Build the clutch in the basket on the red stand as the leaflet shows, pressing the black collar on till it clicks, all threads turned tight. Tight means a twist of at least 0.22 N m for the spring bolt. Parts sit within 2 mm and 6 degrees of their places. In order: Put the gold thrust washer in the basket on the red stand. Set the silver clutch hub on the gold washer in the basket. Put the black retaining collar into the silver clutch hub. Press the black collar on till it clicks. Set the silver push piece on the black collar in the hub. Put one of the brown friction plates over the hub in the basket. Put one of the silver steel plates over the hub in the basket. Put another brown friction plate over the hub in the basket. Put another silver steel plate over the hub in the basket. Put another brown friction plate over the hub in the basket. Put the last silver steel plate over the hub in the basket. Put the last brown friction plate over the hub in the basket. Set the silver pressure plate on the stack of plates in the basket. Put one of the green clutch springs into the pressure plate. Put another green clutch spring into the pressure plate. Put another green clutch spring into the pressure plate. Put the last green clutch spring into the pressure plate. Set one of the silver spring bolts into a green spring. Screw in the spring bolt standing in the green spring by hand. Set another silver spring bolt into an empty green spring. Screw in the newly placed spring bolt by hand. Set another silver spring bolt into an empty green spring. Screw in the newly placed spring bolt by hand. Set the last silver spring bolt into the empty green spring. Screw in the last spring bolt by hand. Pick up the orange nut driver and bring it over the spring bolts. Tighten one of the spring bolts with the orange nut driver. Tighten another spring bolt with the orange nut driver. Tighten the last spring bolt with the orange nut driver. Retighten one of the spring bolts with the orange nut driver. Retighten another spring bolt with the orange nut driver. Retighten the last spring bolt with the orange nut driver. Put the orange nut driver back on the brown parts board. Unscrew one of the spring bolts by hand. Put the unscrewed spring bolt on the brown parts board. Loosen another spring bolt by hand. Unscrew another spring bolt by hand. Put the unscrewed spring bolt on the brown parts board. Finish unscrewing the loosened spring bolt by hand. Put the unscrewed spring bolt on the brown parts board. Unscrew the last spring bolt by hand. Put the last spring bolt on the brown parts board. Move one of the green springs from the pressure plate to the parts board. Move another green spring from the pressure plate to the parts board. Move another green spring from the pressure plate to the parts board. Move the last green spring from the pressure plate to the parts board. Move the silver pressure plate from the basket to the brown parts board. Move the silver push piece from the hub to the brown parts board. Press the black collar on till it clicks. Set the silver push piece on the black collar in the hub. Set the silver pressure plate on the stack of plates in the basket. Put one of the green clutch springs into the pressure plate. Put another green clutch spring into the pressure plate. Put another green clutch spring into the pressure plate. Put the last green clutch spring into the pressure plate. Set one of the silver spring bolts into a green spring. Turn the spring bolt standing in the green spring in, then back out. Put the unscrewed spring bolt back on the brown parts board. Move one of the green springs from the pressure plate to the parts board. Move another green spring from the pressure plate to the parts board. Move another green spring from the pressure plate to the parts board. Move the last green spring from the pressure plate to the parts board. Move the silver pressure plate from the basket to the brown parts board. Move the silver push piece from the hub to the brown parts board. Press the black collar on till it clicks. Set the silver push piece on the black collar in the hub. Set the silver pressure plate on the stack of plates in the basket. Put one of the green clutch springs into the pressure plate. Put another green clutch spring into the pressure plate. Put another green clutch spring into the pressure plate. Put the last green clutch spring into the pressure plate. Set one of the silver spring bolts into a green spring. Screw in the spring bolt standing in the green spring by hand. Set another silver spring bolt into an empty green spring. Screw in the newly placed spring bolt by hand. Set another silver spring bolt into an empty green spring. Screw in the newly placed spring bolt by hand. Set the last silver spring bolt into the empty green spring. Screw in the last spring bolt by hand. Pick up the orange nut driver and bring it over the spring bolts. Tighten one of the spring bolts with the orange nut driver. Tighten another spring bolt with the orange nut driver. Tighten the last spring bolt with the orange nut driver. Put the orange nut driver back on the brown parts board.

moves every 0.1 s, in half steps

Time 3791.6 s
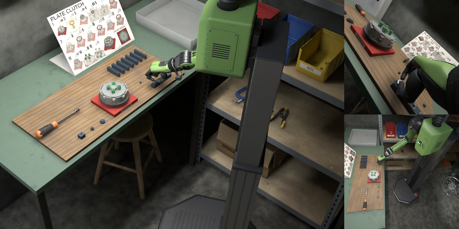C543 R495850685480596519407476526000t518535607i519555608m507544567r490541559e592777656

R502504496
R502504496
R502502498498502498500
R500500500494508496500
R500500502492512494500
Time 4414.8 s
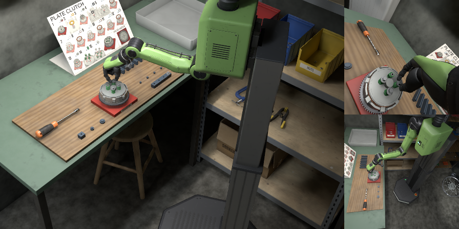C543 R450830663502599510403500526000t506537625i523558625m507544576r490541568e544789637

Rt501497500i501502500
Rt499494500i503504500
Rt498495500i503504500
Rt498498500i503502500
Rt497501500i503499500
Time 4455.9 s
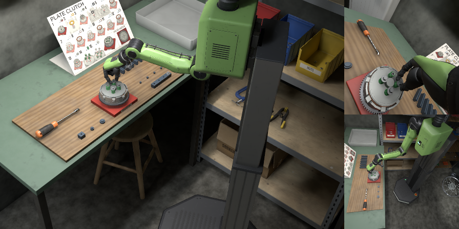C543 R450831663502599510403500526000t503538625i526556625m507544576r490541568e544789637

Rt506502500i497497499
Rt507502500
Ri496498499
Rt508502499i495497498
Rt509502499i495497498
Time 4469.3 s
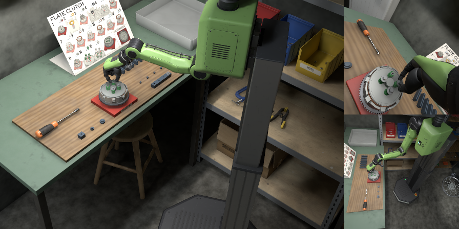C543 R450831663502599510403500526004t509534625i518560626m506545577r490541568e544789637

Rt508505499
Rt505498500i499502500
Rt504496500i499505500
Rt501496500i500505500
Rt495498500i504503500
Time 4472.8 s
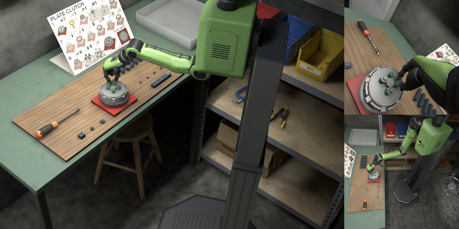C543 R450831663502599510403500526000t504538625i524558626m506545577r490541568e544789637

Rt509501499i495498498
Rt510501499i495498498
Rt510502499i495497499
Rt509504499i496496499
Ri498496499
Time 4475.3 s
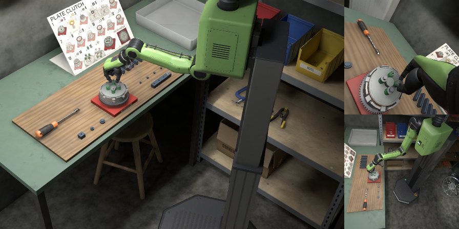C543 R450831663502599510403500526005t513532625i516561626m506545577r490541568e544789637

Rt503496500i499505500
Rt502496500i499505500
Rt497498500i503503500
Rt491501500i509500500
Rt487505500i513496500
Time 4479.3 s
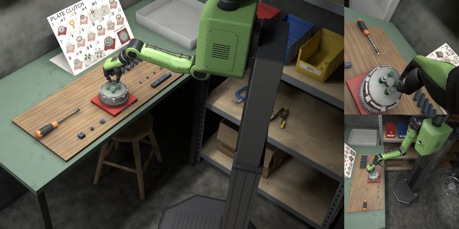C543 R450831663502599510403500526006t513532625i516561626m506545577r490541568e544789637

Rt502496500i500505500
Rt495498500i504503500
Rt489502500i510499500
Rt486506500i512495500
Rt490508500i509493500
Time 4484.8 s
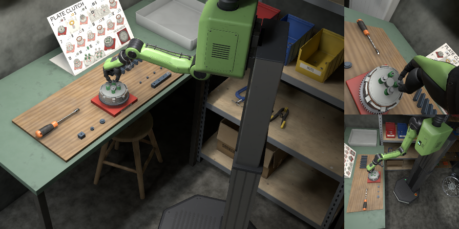C543 R450831663502599510403500526004t509534625i519560626m506545577r490541568e544789637

Rt508505499
Rt505499500i498502500
Rt504496500i500505500
Rt502496500
Rt497498500i503504500
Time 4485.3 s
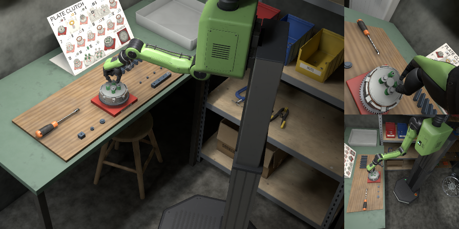C543 R450831663502599510403500526010t515529625i516564626m506545577r490541568e544789637

Rt491501500i509500500
Rt487505500i512496500
Rt488507500i511493500
Rt495508499i505493499
Rt502508499i499493499
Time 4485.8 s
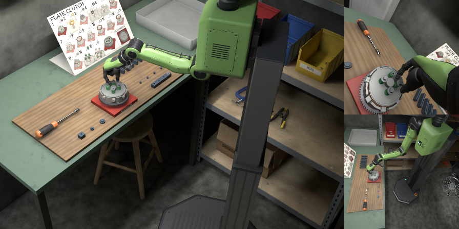C543 R450831663502599510403500526002t500534625i530559626m506545577r490541568e544789637

Rt506507500i496493499
Rt506504500i496495499
Rt505502500i497497499
Rt505502500i496498499
Rt506501500i496498499
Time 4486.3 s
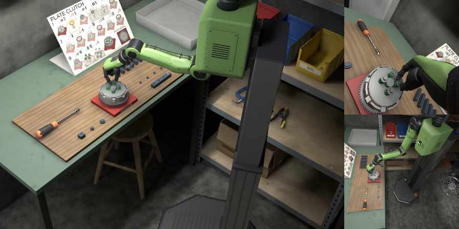C543 R450831663502599510403500526000t504538625i525557626m506545577r490541568e544789637

Rt508501499i496499499
Rt509501499i495498499
Rt510502499i495498499
Rt510503499i495497498
Rt509504499
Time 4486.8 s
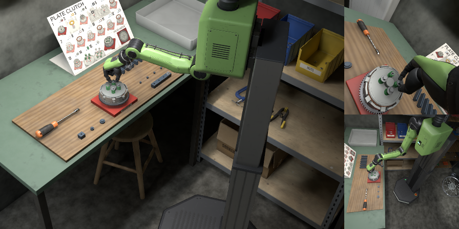C543 R450831663502599510403500526004t510534625i518560626m506545577r490541568e544789637

Rt506499500i497501500
Rt504497500i498504500
Rt503496500i499505500
Rt499497500i501504500
Rt493500500i507502500
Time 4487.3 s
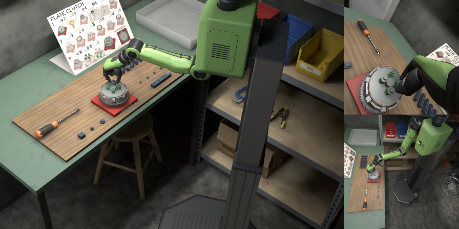C543 R450831663502599510403500526011t515529625i515565625m506545577r490541568e544789637

Rt488504500i512497500
Rt487507500i512494500
Rt492507500i507493500
Rt499507500i501493500
Rt505508499i497493499
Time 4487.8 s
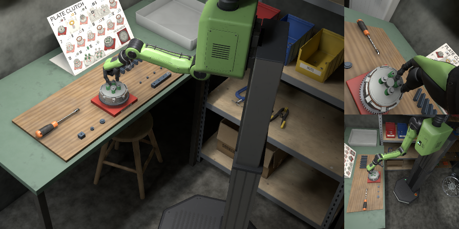C543 R450831663502599510403500526001t501535625i529558626m506545577r490541568e544789637

Rt506507500i495493499
Rt505503500i496497499
Rt505502500
Rt506501500i497498499
Rt507501499i496498498
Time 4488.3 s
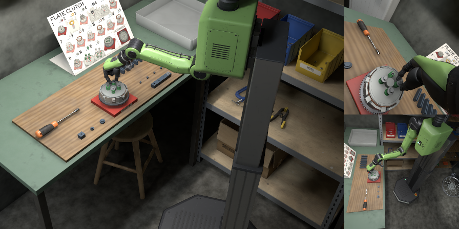C543 R450831663502599510403500526000t504538625i525557626m506545577r490541568e544789637

Rt509501499i495499498
Rt510502499i495498499
Rt510503499i495497499
Rt509504499i496496499
hold
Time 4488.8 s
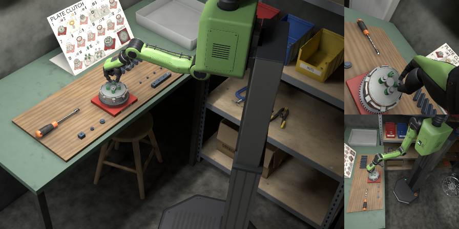C543 R450831663502599510403500526005t511533625i517560626m506545577r490541568e544789637

Rt504498500i498502500
Rt503496500i499505500
Rt502496500i500505500
Rt496498500i504504500
Rt490502500i510499500
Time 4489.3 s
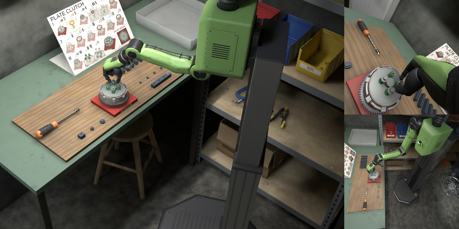C543 R450831663502599510403500526012t514528625i516565626m506545577r490541568e544789637

Rt487506500i513495500
Rt490508500i510493500
Rt496508499i503493499
Rt503508499i498493499
Rt506507500i496493499
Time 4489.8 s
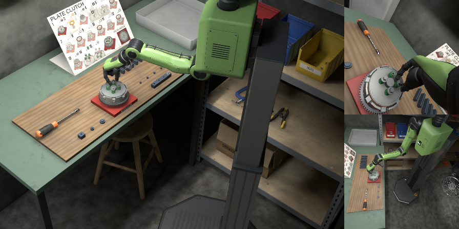C543 R450831663502599510403500526000t502538625i528557625m506545577r490541568e544789637

Rt505503500i496496499
Rt505502500i497497499
Rt506501500i497498499
Rt507501500i496498499
Rt508501500i495499499
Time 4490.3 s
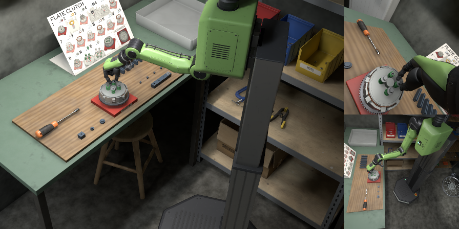C543 R450831663502599510403500526000t504538625i524557626m506545577r490541568e544789637

Rt509501499i495498499
Rt510502499i495498499
Rt509503499i495497499
Rt509504499
Rt506499500i498501500
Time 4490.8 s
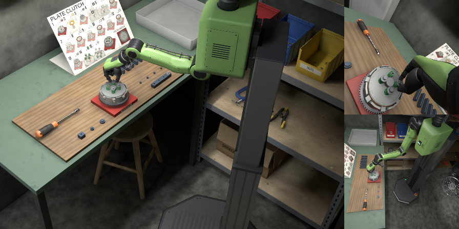C543 R450831663502599510403500526004t511533625i516561626m506545577r490541568e544789637

Rt504496500i499504500
Rt503496500i499505500
Rt498497500i502504500
Rt492500500i508501500
R500500500t487504500i512497500
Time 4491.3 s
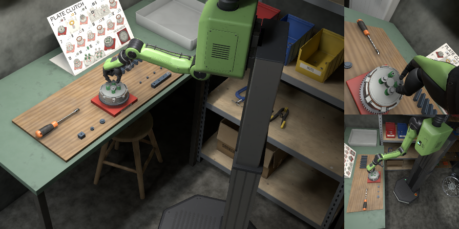C543 R450831663502599510403500526012t512528625i518565626m506545577r490541568e544789637

Rt488507500i512494500
Rt493508499i506493499
Rt500508499i500493499
Rt505508500i496493499
Rt506506500i496494499
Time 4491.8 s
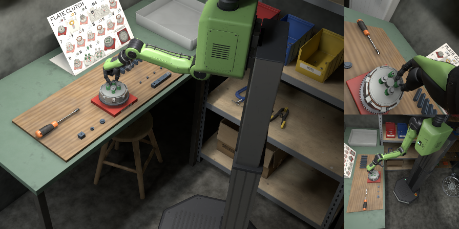C543 R450831663502599510403500526000t502538625i527556626m506545577r490541568e544789637

Rt506503500i497497499
Rt506501500i497498499
Rt506501500i496498499
Rt507500500i495498499
Rt509501499i495498498
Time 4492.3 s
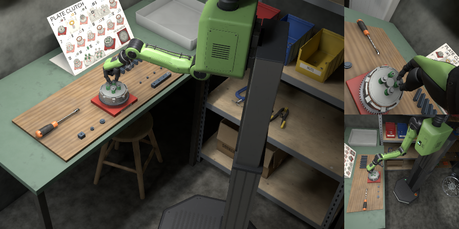C543 R450831663502599510403500526000t505537625i523558626m506545577r490541568e544789637

Rt510501499i495498498
Rt510503499i496497499
Rt509504499i496497499
Ri498496499
Rt504498500i498503500
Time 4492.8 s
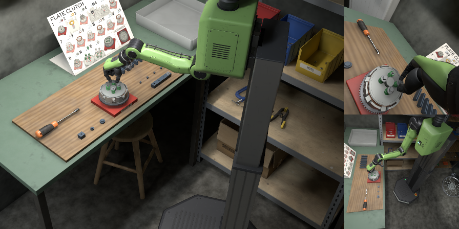C543 R450831663502599510403500526005t512533625i516561626m506545577r490541568e544789637

Rt503495500i499505500
Rt501496500i501505500
Rt495498500i506503500
Rt489503500i511498500
Rt487507500i512494500
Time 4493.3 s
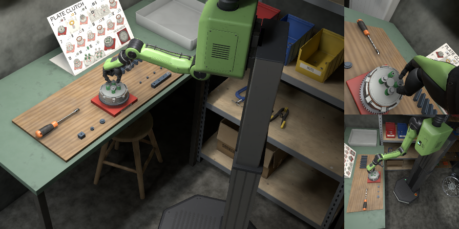C543 R450831663502599510403500526011t509529625i521565626m506545577r490541568e544789637

Rt491508500i508493500
R500500500t498507499i502493499
Rt504507499i497493499
Rt506507500i496493499
Rt505503500i496496499
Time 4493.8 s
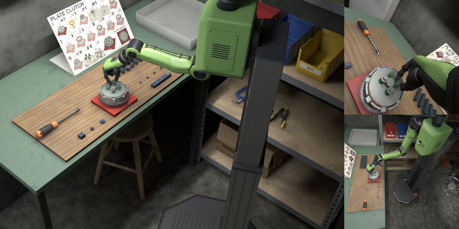C543 R450831663502599510403500526000t503539625i527556626m506545577r490541568e544789637

Rt505502500i497497499
Rt506501500i497498499
Rt507501500i496498499
Rt508501499i495499498
Rt509501499i495498498
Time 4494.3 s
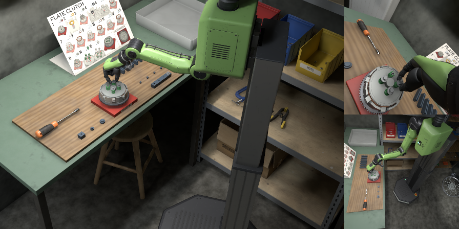C543 R450831663502599510403500526001t506536625i522559626m506545577r490541568e544789637

Rt510502499i495497499
Rt510503499i496497499
Ri497496499
Rt505499500i498502500
Rt503496500i499505500
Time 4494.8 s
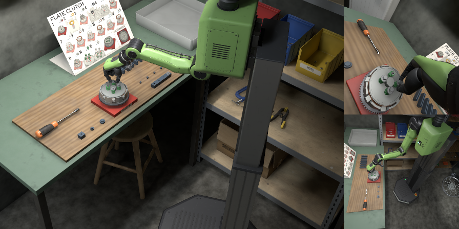C543 R450831663502599510403500526006t513532625i516561626m506545577r490541568e544789637

Rt502496500i499505500
Rt497498500i503504500
Rt491501500i509500500
Rt487505500i513496500
Rt488507500i511493500
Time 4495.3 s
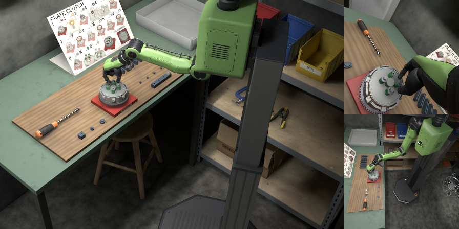C543 R450831663502599510403500526010t506530625i524564626m506545577r490541568e544789637

R500500500t495508500i505493500
Rt502508499i499493499
Rt506508500i496493499
Rt506504500i496495499
Ri497497499
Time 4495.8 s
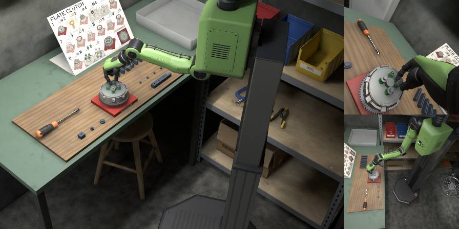C543 R450831663502599510403500526000t503539625i527556626m506545577r490541568e544789637

Rt505502500i496498499
Rt506501500i496498499
Rt508501499i496498498
Rt509501499i495498498
Rt510502499i495498499
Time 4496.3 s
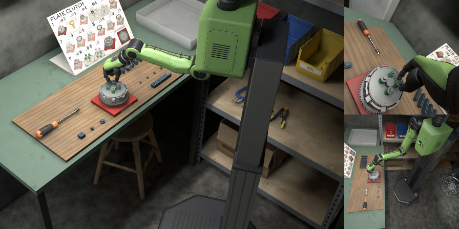C543 R450831663502599510403500526001t506536625i522559625m506545577r490541568e544789637

Rt510503499i495497499
Rt509504499i496496499
Rt506499500i497501500
Rt504497500i499504500
Rt503496500i500505500
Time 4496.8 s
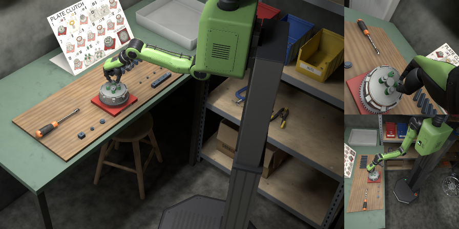C543 R450831663502599510403500526007t514531625i515562626m506545577r490541568e544789637

Rt499497500i501504500
Rt493500500i507501500
Rt487504500i511497500
Rt487507500i512494500
Rt492507500i507493500
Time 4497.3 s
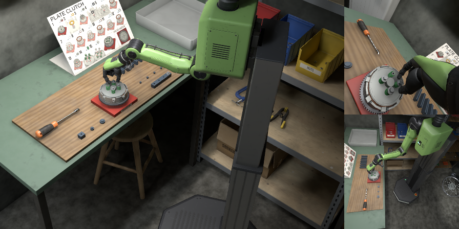C543 R450831663502599510403500526007t503531625i526563626m506545577r490541568e544789637

Rt499507499i501493499
Rt505508500i497493499
Rt506507500i495494499
Rt506503500i497497499
Ri497498499
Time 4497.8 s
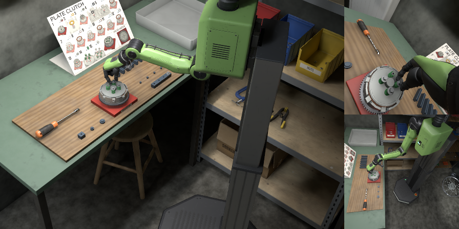C543 R450831663502599510403500526000t503538625i526556626m506545577r490541568e544789637

Rt506501500i497498499
Rt507501500i496498499
Rt508501499i495498499
Rt509502499i494498499
Rt510502499
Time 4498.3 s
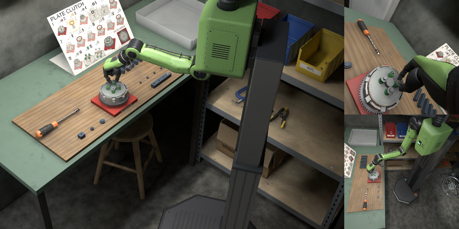C543 R450831663502599510403500526002t507535625i520560626m506545577r490541568e544789637

Rt510503499i496497499
hold
Rt505498500i498503500
Rt503496500i499505500
Rt501496500i500505500
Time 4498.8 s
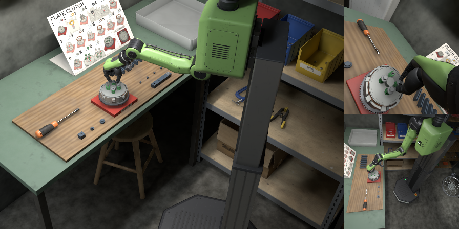C543 R450831663502599510403500526008t515530625i515563626m506545577r490541568e544789637

Rt496498500i505503500
Rt490502500i510499500
Rt486506500i512495500
R500500500t489508499i509493499
Rt496508499i503493499
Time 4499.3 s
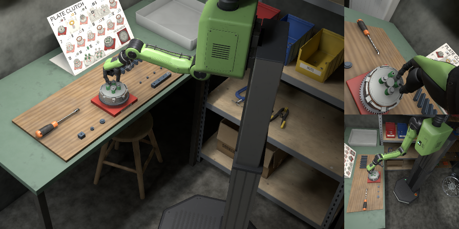C543 R450831663502599510403500526005t501533625i528561626m506545577r490541568e544789637

Rt503507499i498493499
Rt506507500i496493499
Rt506504500i496496499
Rt505502500
Rt506501500i497498499
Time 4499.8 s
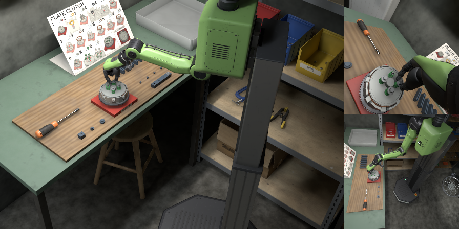C543 R450831663502599510403500526000t503539625i525557626m506545577r490541568e544789637

Rt507501500i497498499
Rt508501500i496498499
Rt509501499i495498498
Rt509502499i494498498
Rt510503499i495497499
